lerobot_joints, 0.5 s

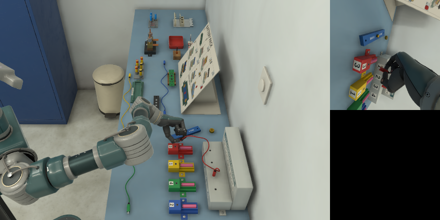R joints 107 20 -122 90 -128 88 -132, 641 -157 79, 3 -81 -59, 99 11 -10, 0, tips 17 38 104, 19 57 108, 6 45 63, -10 43 56, -22 41 51. Torso joints 566. Base. Camera 137 -803 1040, 39 61 -69, 84 -54 1
{"j1.pos": 106.5, "j2.pos": 20.4, "j3.pos": -121.8, "j4.pos": 90.2, "j5.pos": -128.3, "j6.pos": 88.1, "j7.pos": -132.4, "grip.pos": 0, "thumb_x.pos": 16.9, "thumb_y.pos": 37.6, "thumb_z.pos": 104.0, "index_x.pos": 18.6, "index_y.pos": 56.5, "index_z.pos": 107.5, "middle_x.pos": 6.4, "middle_y.pos": 45.0, "middle_z.pos": 62.7, "ring_x.pos": -9.6, "ring_y.pos": 42.9, "ring_z.pos": 55.8, "little_x.pos": -21.8, "little_y.pos": 41.3, "little_z.pos": 50.9, "t1.pos": 566.2, "forward.pos": 0.0, "left.pos": 0.0, "turn_left.pos": 0.0}

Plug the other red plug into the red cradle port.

{"j1.pos": 104.5, "j2.pos": 20.0, "j3.pos": -122.8, "j4.pos": 89.2, "j5.pos": -129.7, "j6.pos": 87.1, "j7.pos": -131.1, "grip.pos": 0, "thumb_x.pos": 21.6, "thumb_y.pos": 63.2, "thumb_z.pos": 86.6, "index_x.pos": 26.0, "index_y.pos": 29.5, "index_z.pos": 83.6, "middle_x.pos": 6.4, "middle_y.pos": 44.2, "middle_z.pos": 63.2, "ring_x.pos": -9.7, "ring_y.pos": 43.1, "ring_z.pos": 55.7, "little_x.pos": -21.5, "little_y.pos": 41.3, "little_z.pos": 50.9, "t1.pos": 566.3, "forward.pos": 0.0, "left.pos": 0.0, "turn_left.pos": 0.0}
